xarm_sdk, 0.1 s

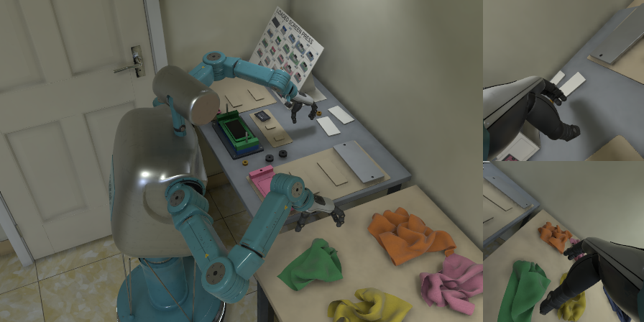R 474 -370 194, 0 0 -100, 100 0 0, 96, tips 15 -12 123, 21 106 124, 4 106 125. L 647 268 64, -1 0 -100, -99 -14 1, 58, tips 15 -10 124, 21 -83 125, 4 -84 125. Base. Camera 70 -1244 1318, 15 72 -68, 97 -23 -2
right.set_servo_cartesian([473.9, -370.4, 194.0, 180.0, 0.1, 90.0])
right.set_gripper_position(850)
right.move_thumb(15.0, -12.0, 123.1)
right.move_index(21.2, 105.6, 124.3)
right.move_middle(4.0, 106.3, 125.3)
left.set_servo_cartesian([647.3, 268.0, 64.4, 179.7, 0.1, -81.8])
left.set_gripper_position(516)
left.move_thumb(15.1, -10.2, 124.0)
left.move_index(21.0, -83.4, 125.2)
left.move_middle(3.7, -83.5, 124.9)
base.move(0.0, 0.0, 0.0)

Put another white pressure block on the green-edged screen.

right.set_servo_cartesian([474.0, -370.3, 194.0, 180.0, 0.0, 90.0])
left.set_servo_cartesian([697.8, 263.4, 58.1, 180.1, 0.2, -82.8])
left.set_gripper_position(517)
left.move_thumb(15.2, -9.9, 124.0)
left.move_index(20.9, -83.6, 125.2)
left.move_middle(3.7, -83.7, 124.9)
base.move(-0.2, 0.0, 0.0)
